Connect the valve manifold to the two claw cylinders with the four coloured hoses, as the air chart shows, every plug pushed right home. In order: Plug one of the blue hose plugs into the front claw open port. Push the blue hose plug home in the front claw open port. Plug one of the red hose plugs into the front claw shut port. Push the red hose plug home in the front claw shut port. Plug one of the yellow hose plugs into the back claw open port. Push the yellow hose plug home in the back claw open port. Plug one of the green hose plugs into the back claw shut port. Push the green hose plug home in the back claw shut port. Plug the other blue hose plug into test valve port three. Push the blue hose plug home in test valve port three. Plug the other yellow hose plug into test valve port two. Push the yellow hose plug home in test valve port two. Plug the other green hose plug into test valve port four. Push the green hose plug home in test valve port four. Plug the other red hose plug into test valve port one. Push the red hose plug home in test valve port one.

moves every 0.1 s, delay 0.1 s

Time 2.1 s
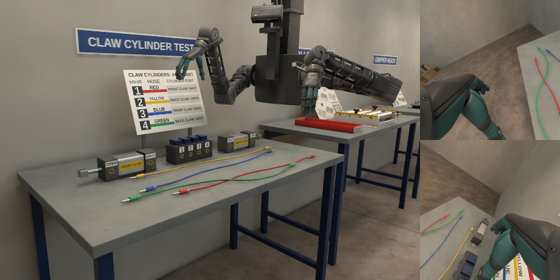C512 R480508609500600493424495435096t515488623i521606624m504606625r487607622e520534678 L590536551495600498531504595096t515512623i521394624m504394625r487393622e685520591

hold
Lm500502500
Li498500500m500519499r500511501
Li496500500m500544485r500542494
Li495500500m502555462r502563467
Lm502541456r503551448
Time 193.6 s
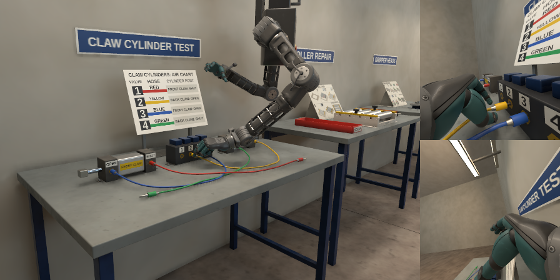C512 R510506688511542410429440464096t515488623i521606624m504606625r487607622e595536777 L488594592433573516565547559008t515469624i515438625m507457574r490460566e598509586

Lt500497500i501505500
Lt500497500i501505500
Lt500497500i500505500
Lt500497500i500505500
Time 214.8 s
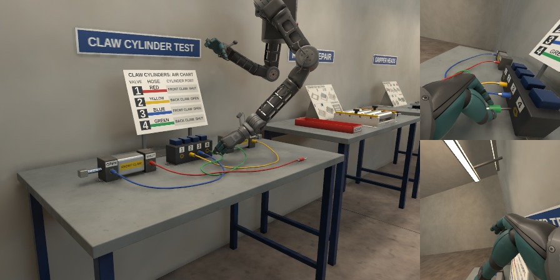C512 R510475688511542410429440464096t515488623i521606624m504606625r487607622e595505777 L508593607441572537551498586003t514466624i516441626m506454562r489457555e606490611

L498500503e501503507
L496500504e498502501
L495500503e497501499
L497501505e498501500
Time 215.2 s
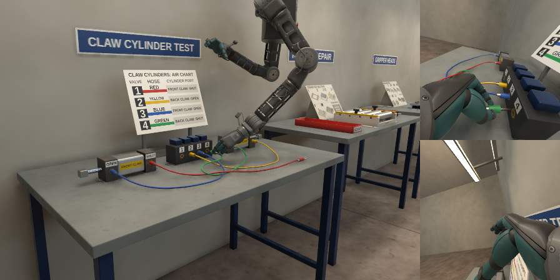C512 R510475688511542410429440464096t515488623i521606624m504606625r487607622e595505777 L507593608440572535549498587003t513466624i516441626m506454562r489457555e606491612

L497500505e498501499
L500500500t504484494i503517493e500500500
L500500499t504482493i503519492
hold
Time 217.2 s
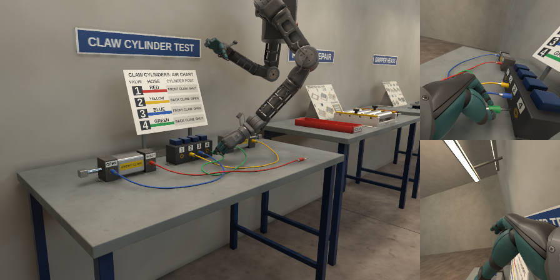C512 R510475688511542410429440464096t515488623i521606624m504606625r487607622e595505777 L509593607440572535549498587003t513466624i516441625m506454562r489457555e605489609

L499499498498508498500
L500499499499507498500
L500500500499505499500
hold
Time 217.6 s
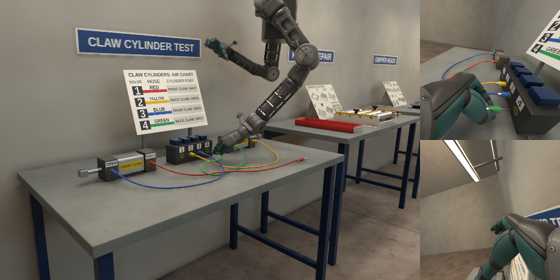C512 R510475688511542410429440464096t515488623i521606624m504606625r487607622e595505777 L508593607446574540558499581003t513466624i516441625m506454562r489457555e604488604

hold
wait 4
L499500501t502486496
L498500502501499500500
L497501503501498501500
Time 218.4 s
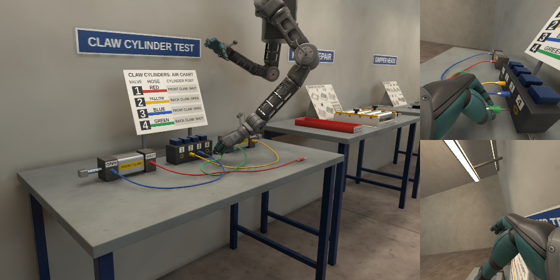C512 R510475688511542410429440464096t515488623i521606624m504606625r487607622e595505777 L508593607447575540559499581003t512466624i516441625m506454562r489457555e603488604

L496501504
L496500504
L496499504
L496500504
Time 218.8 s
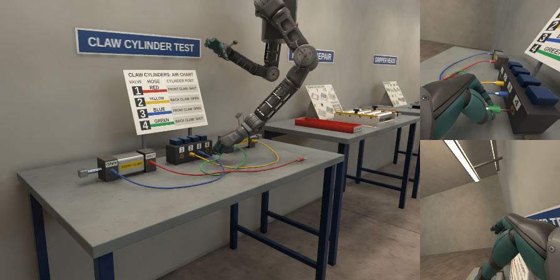C512 R510475688511542410429440464096t515488623i521606624m504606625r487607622e595505777 L507593608445574539558499582003t512466624i516441625m506454562r489457555e603489605

L496500504
L498500502
hold
hold
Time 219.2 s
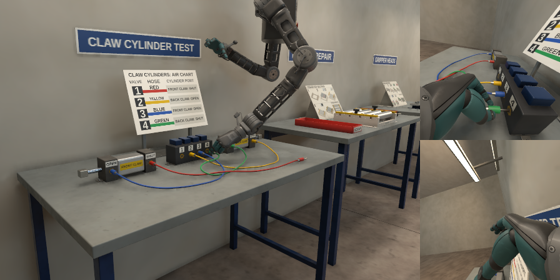C512 R510475688511542410429440464096t515488623i521606624m504606625r487607622e595505777 L505593610445574540558499582003t511466624i516441625m506454562r489457555e603490607

hold
Lt505486495
L500500500
L498500502t505485495i502514495
L496501504
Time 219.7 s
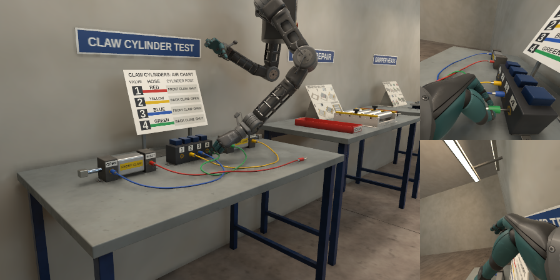C512 R510475688511542410429440464096t515488623i521606624m504606625r487607622e595505777 L505593610445574539558499582003t512466624i516441625m506454562r489457555e603490607

L494501505
L495501505t505484495i503516494
L494500506t506480493i504519492
L494499507t506477491i504522490
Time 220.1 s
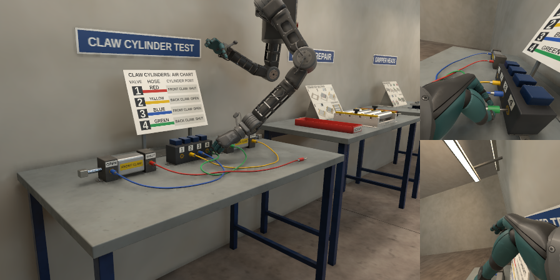C512 R510475688511542410429440464096t515488623i521606624m504606625r487607622e595505777 L504594610445574539557499582003t511466624i516441625m506454562r489457555e603491609

L494498508t507474489i503525488
L495499507t509473488i502527486
L495500507t511471487i503530484
L495501506t512471487
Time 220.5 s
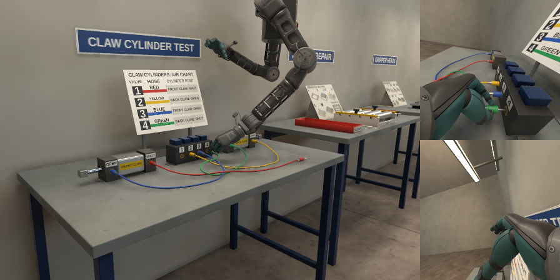C512 R510475688511542410429440464096t515488623i521606624m504606625r487607622e595505777 L504593611445574539557499582000t508463623i518442625m506454563r489457555e603491610

hold
Lt514471486i505529485
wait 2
L499502502
L501502500t515471486
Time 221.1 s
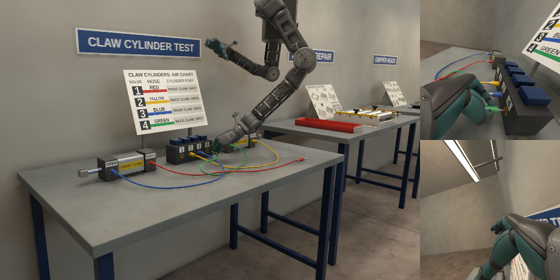C512 R510475688511542410429440464096t515488623i521606624m504606625r487607622e595505777 L504593611445574539557499582000t508463622i517443625m506454563r489457555e603491610

L502501500
L502500501
L500499502
L498500503
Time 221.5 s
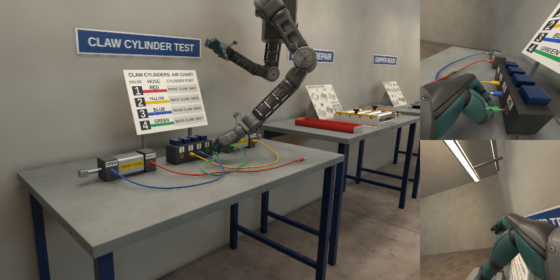C512 R510475688511542410429440464096t515488623i521606624m504606625r487607622e595505777 L504593611445574539558499582000t512463623i517443625m506454563r489457555e603490609

L496501503
L495502504
L495500505
L496499506
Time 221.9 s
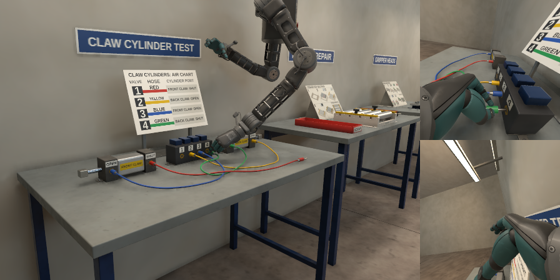C512 R510475688511542410429440464096t515488623i521606624m504606625r487607622e595505777 L504593611445574539557499582000t511462622i517443625m506454563r489457555e603491610

L496498507
Lt504475488i505527485
L496501506
L498504504t502482492i504520490
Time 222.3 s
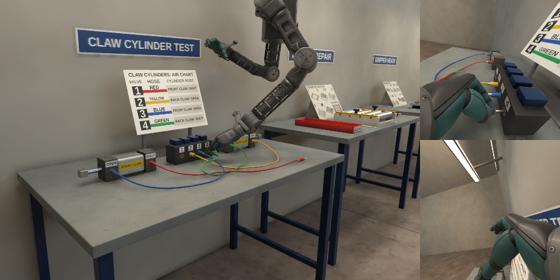C512 R510475688511542410429440464096t515488623i521606624m504606625r487607622e595505777 L503592612445574539557499582000t516456621i517448623m506454563r489457555e604491611

Lt502488495i503515493m500501501r501500501
Lt500501502i499500500m500502511r501503510
Lm500502509r501503509
L499504503r500501506
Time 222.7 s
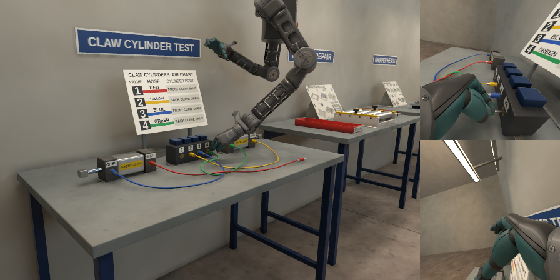C512 R510475688511542410429440464096t515488623i521606624m504606625r487607622e595505777 L503592612445574539557499582000t516458622i517448623m506456565r490458558e604491611

Lt500497499i500503499
Lt500498499m500500499r500500499
hold
L500503500
L500504499i500502499
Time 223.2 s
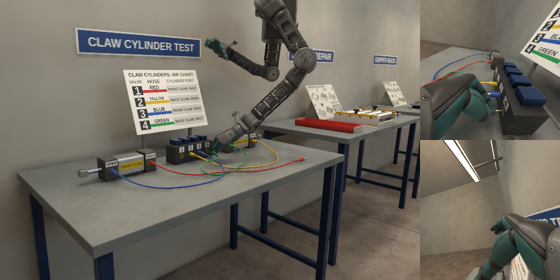C512 R510475688511542410429440464096t515488623i521606624m504606625r487607622e595505777 L503592613445574539557499582000t515459623i516446624m506457571r490460563e604491611

Lt500502500i500498500m500500501
Lt499509501i499491501m500500502r500500502
Lt498514501i498487501m500500502r500500503
L500502501t498514501i499487501m500500502
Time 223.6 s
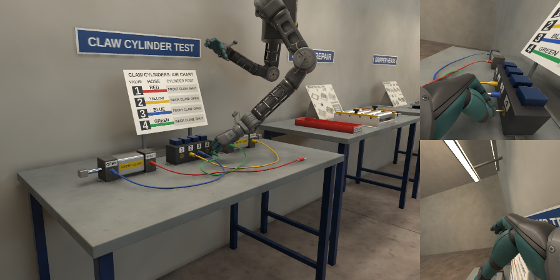C512 R510475688511542410429440464096t515488623i521606624m504606625r487607622e595505777 L503593612445574540558499582000t517462623i516444624m506457572r490460563e603491610

Lt499509501i499493501m500500502
Lt500503500
hold
L502499499t500499500
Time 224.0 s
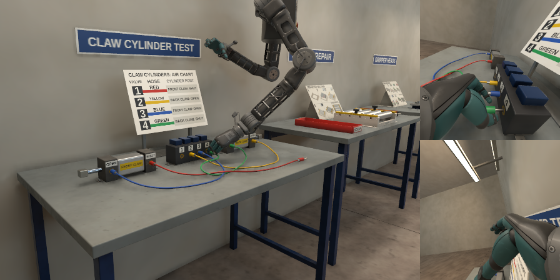C512 R510475688511542410429440464096t515488623i521606624m504606625r487607622e595505777 L503593612445574540558499582017t515476624i515431626m506457574r490460566e603491610

L508496492
L515492484
L518490480
L516491482
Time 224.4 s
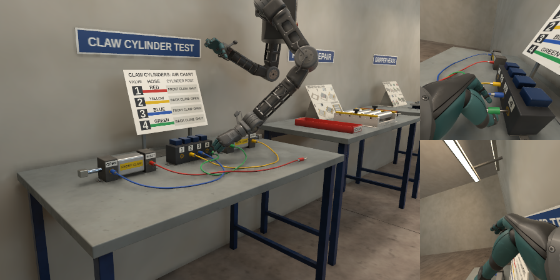C512 R510475688511542410429440464096t515488623i521606624m504606625r487607622e595505777 L507591608445574539557499582016t515475624i515431626m506457574r490460566e606487605

L510495489
hold
hold
hold
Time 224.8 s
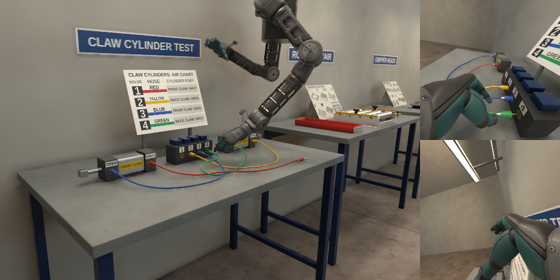C512 R510475688511542410429440464096t515488623i521606624m504606625r487607622e595505777 L511589604445574539558499582016t515475624i515431626m506457574r490460566e607484602

hold
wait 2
L494504505501507501500
L489508510503514503500
L485509509503516504500
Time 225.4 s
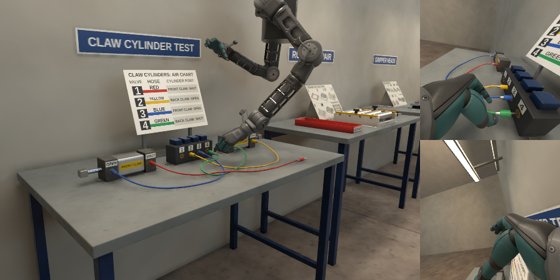C512 R510475688511542410429440463096t515488623i521606624m504606625r487607622e595505777 L510590605446573542561499580016t515475624i515431626m506457574r490460566e605484600

L487509509503515503500
L492510508502509501500
L496510504501504500500
L499507503
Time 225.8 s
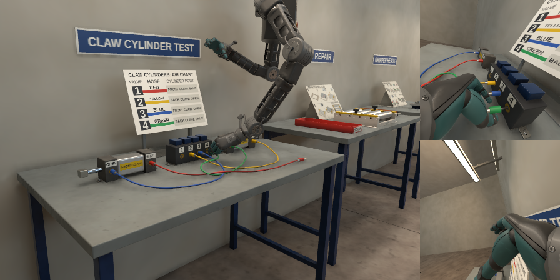C512 R510475688511542410429440464096t515488623i521606624m504606625r487607622e595505777 L505594609453569555575499566016t515475624i515431626m506457574r490460566e588485588

L499502501500500500500
hold
hold
hold
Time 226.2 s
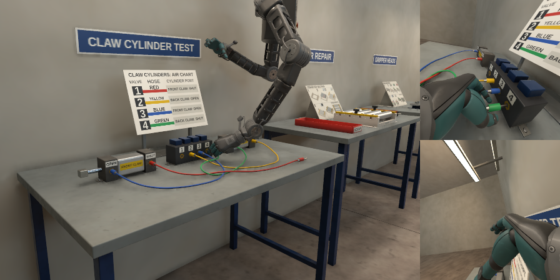C512 R510475688511542410429440464096t515488623i521606624m504606625r487607622e595505777 L505595610453569555576499565016t515475624i515431626m506457574r490460566e587485589

Lt500495500i500507500
hold
Lt500495500i501507500
Lt500496500i501507500
Lt500496500i501507500
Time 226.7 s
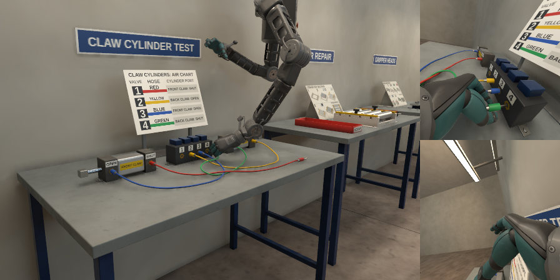C512 R510475688511542410429440464096t515488623i521606624m504606625r487607622e595505777 L505595610453569555576499565008t515470624i515437626m506457574r490460566e588485589

Lt500496500i500502499
Lt500499500i501505499
Lt501489496i502515495m500500498r500500499
Lt502479492i504525490m500500497r500500497
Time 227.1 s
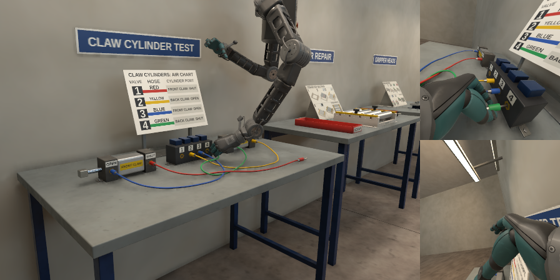C512 R510475688511542410429440464096t515488623i521606624m504606625r487607622e595505777 L505595610453569555576499566005t515468625i516439626m506457575r490460566e588485589

Lt503472488i506530486m500500497
L500500501499500499500i505530485m500500497r500500497
L500499501498499498500m500500497r500500497
L501498501497498497500m500500497r500500497
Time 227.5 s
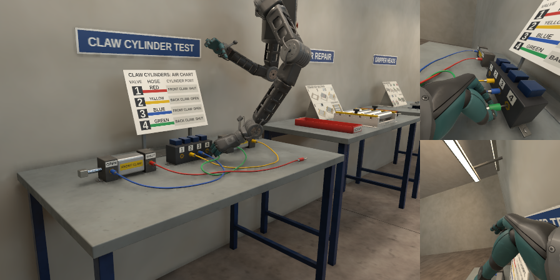C512 R510475688511542410429440464096t515488623i521606624m504606625r487607622e595505777 L505595610453569555575499566002t515466624i516442626m506457571r490460563e588485589

L501498501496498497500m500500497r500500497
L501499500497498498500
L501499500t503473489m500500497r500499497
hold
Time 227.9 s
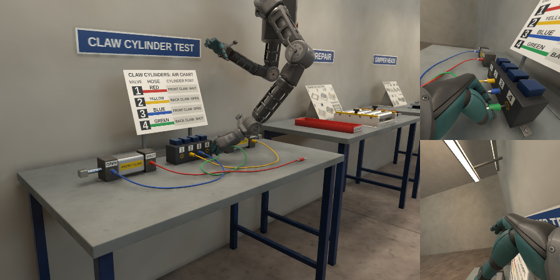C512 R510475688511542410429440464096t515488623i521606624m504606625r487607622e595505777 L505595610455574550574499568002t515466624i516442626m506456567r490459559e593486593

Lm500500497r500499498
hold
Lm500499498r500499499
hold
L499500501t504469486i507534483m500499499r499499499
L498501503t504468485i507535481
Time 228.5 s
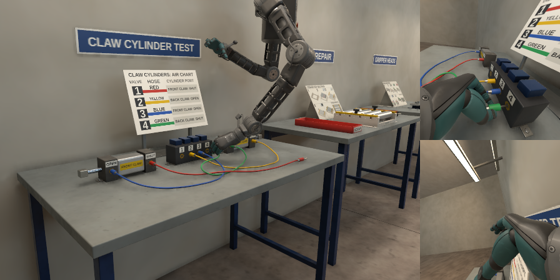C512 R510475688511542410429440464096t515488623i521606624m504606625r487607622e595505777 L505594610454574550573499568003t515466624i516442626m506455563r490458556e594486593

L497501505
L496501505
L495501505
L495500506
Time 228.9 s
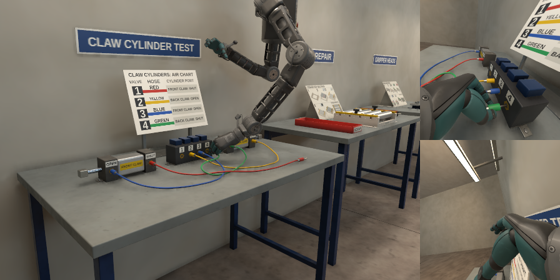C512 R510475688511542410429440464096t515488623i521606624m504606625r487607622e595505777 L504595610455574550573499568002t514466624i516442626m507455563r489457556e594487594

L495499507
L495498508
L495499508
hold
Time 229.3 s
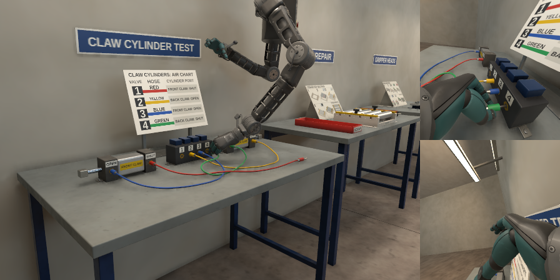C512 R510475688511542410429440464096t515488623i521606624m504606625r487607622e595505777 L504594611454574550573499568002t514466624i516442626m507455563r489457556e594487595

L498501504
L498500504500501500500
hold
hold
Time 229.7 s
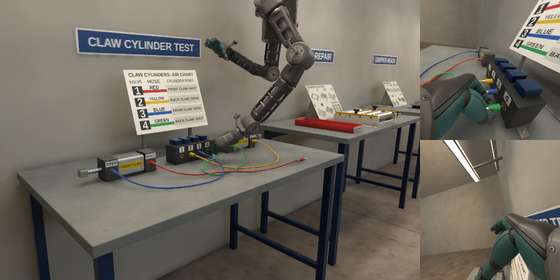C512 R510475688511542410429440464096t515488623i521606624m504606625r487607622e595505777 L503594612455574550573499568002t514466624i516442626m507455563r489457556e594487595

L499500502t504475490i505527487
L500501501t501491498i501510497
L500501501t500501500i500499500
L501500501t500503500i500497500
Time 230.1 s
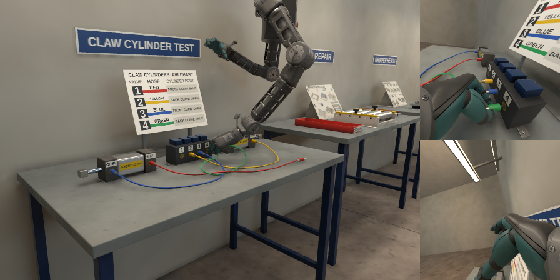C512 R510475688511542410429440464096t515488623i521606624m504606625r487607622e595505777 L503595612455574550573499568004t515467624i516442626m507455563r489457556e594487595

L503500498t500504499i500495499
L505499494t500505500i499494499m500502503r500502504
L507499492t500502500i499495499m500501504r500501505
L507499492i499498500m500501508r500500506
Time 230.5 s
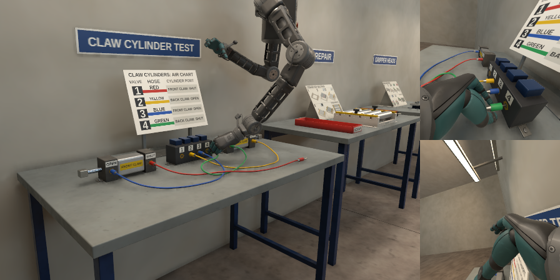C512 R510475688511542410429440464096t515488623i521606624m504606625r487607622e595505777 L505594610455574550574499568011t514471624i515435625m507456565r489458558e594486593

Li500501500r501501506
L501500498m500500503
Lm500500502r500501503
Lt501496500i501505500m500500503r500500502
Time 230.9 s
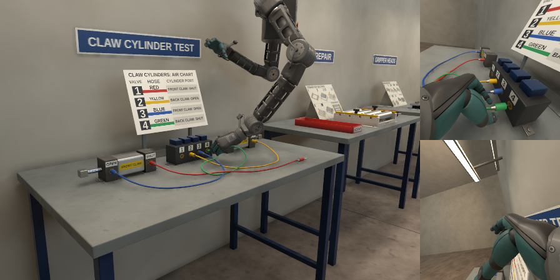C512 R510475688511542410429440464096t515488623i521606624m504606625r487607622e595505777 L506594608455574550574499568010t514471624i515435625m507457571r490460565e594485592

hold
Li500505500
Lt500497500i500505500
Li500505500
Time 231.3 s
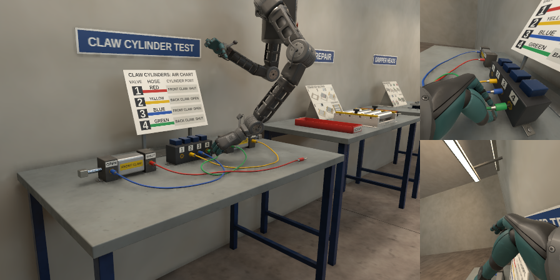C512 R510475688511542410429440464096t515488623i521606624m504606625r487607622e595505777 L506594608455574550574499568004t515467624i516440626m507457574r490460566e594485592

Lt500497500i501505500
Lt500497501i500501500
Lt500497500
Lt500497499i501507498
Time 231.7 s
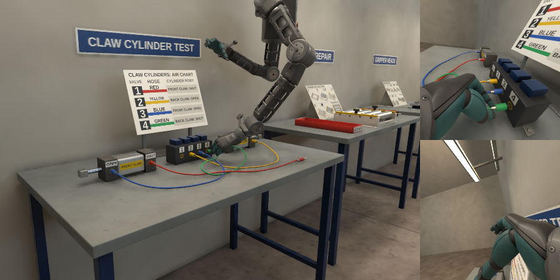C512 R510475688511542410429440464096t515488623i521606624m504606625r487607622e595505777 L506594608455574550574499568000t515465625i516443626m507457574r490459566e594485592

Lt501489496i503516495m500500498r500500498
Lt501484494i503520493m500500497r500500497
Lm500500497
L499500502t501483494i503519493m500500497r500500497
L498499504t502482493i504519492m500500497r500500497
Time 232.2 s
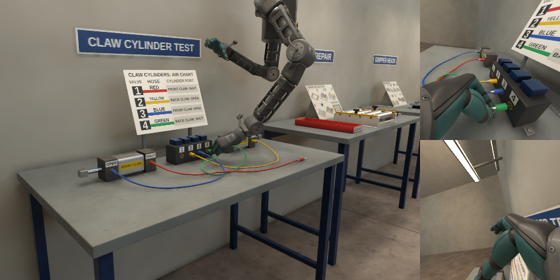C512 R510475688511542410429440464096t515488623i521606624m504606625r487607622e595505777 L506594608455574550574499568000t515464624i516446626m507457571r490459563e594485592

L497499505t502480493i503521491m500500497
L495499508t501478491i499522489m500500497r500500497
L495499507t504476491i505524489m500500497
L494499509m500500497r500499497
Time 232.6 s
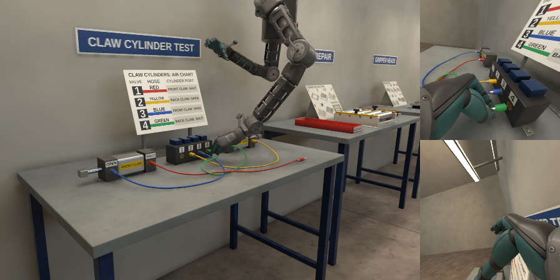C512 R510475688511542410429440464096t515488623i521606624m504606625r487607622e595505777 L506594609455574550573499568000t513464624i516446626m507457567r490459560e595485593

L493500509m500500497
hold
Li505525489m500499498r500499498
hold
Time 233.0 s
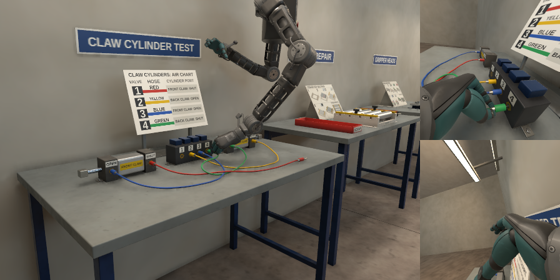C512 R510475687511541410429440464096t515488623i521606624m504606625r487607622e595505777 L505594609455575549573499568000t512464624i516446626m507456563r490458557e595486593

hold
L493499511
L492499513
L490499515
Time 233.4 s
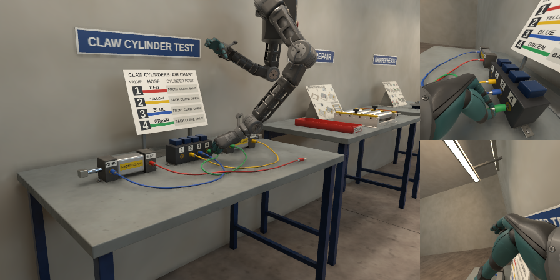C512 R510475687511541410429440464096t515488623i521606624m504606625r487607622e595505777 L505594609455575549573499568000t512464624i516446626m507456563r490458556e595486594

L489500516
L487500517
L490500514
hold
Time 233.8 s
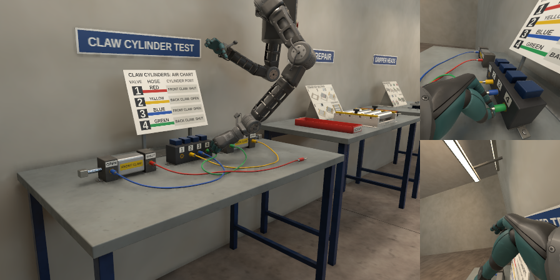C512 R510475687511541410429440464096t515488623i521606624m504606625r487607622e595505777 L504594611455575549573499568000t512463624i516446626m507456563r490458556e596487596

hold
L497501506
L500502501m500499500r500499500
L501502500t504485494i503517493m500500502r500500502
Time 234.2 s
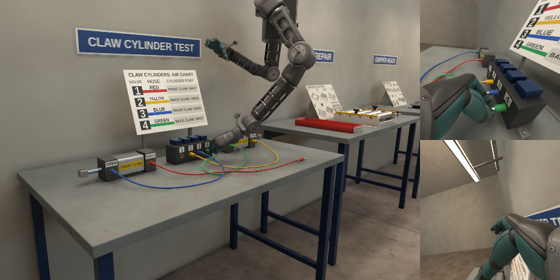C512 R510475688511542410429440464096t515488623i521606624m504606625r487607622e595505777 L504594611455574550573499568000t513464624i516446626m507455563r490457556e595486595

Lt503499499i500499498m500502507r500502506
Lt502509500i499486500m499500508r500502506
Lt502511500i499485499m499500507r500501506
Lt501511500i499486499m500500505r500501505
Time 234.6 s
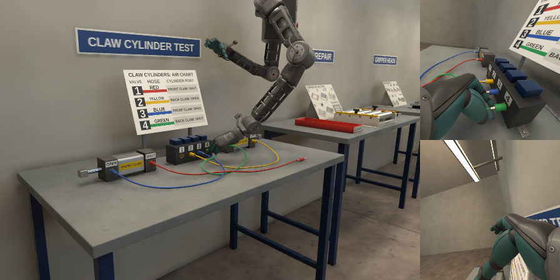C512 R510475688511542410429440464096t515488623i521606624m504606625r487607622e595505777 L504594611455574550574499568006t515468624i516439626m506456570r490459561e594486594

Lt500505500i499495499
Lt500501500i499500500m500500502
Li500502501r500500501
hold
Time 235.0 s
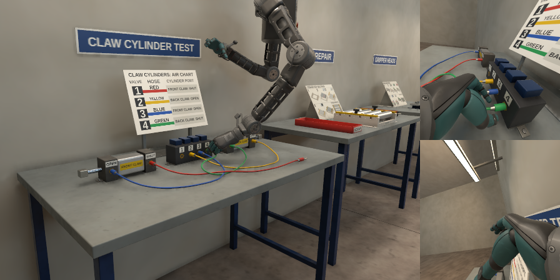C512 R510475688511542410429440464096t515488623i521606624m504606625r487607622e595505777 L504594611455574550574499568017t515475624i515430625m506457574r490460565e594486594

hold
hold
L502495498500504500500
L506489495501508499500
L512486493501511499500
